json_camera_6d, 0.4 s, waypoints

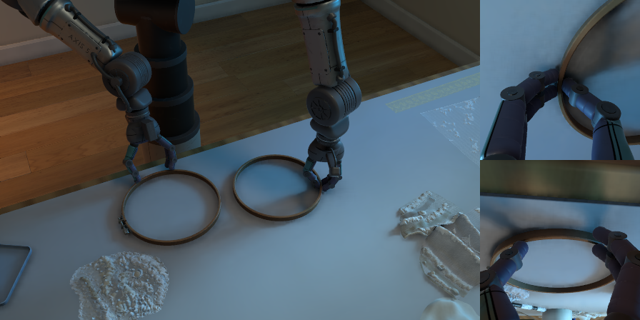R -150 18 881, 17 89 42, 82 -36 45, 50, tips 0 -31 96, 8 30 97, -8 31 96. L 138 39 868, 0 74 67, -100 -1 1, 1, tips 0 7 97, 8 -6 97, -8 -6 97. Camera 625, 0 -74 -67
{"right": {"position": [-0.150, 0.018, 0.881], "rotation": [-0.550, -0.265, 0.792, 0.817, -0.364, 0.446], "gripper": 0.050, "thumb": [0.000, -0.031, 0.096], "index": [0.008, 0.030, 0.097], "middle": [-0.008, 0.031, 0.096]}, "left": {"position": [0.138, 0.039, 0.868], "rotation": [-0.015, 0.672, -0.741, -1.000, -0.013, 0.009], "gripper": 0.001, "thumb": [0.000, 0.007, 0.097], "index": [0.008, -0.006, 0.097], "middle": [-0.008, -0.006, 0.097]}}

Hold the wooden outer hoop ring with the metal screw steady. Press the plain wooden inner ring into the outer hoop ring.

{"right": {"position": [-0.149, 0.019, 0.883], "rotation": [-0.551, -0.266, 0.791, 0.817, -0.367, 0.445], "gripper": 0.050, "thumb": [0.000, -0.031, 0.096], "index": [0.008, 0.030, 0.097], "middle": [-0.008, 0.030, 0.097]}, "left": {"position": [0.107, 0.024, 0.838], "rotation": [-0.015, 0.656, -0.755, -1.000, -0.006, 0.015], "gripper": 0.000, "thumb": [0.000, -0.010, 0.086], "index": [0.008, 0.006, 0.090], "middle": [-0.008, 0.006, 0.090]}}
